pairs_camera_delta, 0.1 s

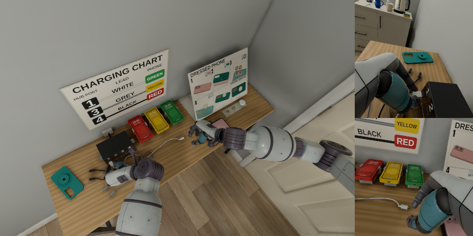R 78 104 944, -44 54 72, -31 -84 44, 9, tips 21 37 153, 23 79 155, 9 54 93. L -304 224 860, -48 -16 86, 73 -62 29, 2, tips 20 -41 153, 24 -71 155, 9 -56 79. Base. Camera 926, 9 -50 -86

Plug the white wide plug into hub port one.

R: position x=+0 y=-1 z=+0 grip=+1 thumb thumb_x=+0 thumb_y=+0 thumb_z=+0 index index_x=+0 index_y=+0 index_z=+0 middle middle_x=+0 middle_y=+0 middle_z=+0 | L: position x=-2 y=-5 z=+1 rotation rx=+0.2 ry=-0.1 rz=+0.2 grip=-2 thumb thumb_x=+4 thumb_y=-22 thumb_z=-8 index index_x=+4 index_y=+23 index_z=-9 middle middle_x=+0 middle_y=+0 middle_z=+0 | base forward=+0 left=+0 turn_left=+0.0
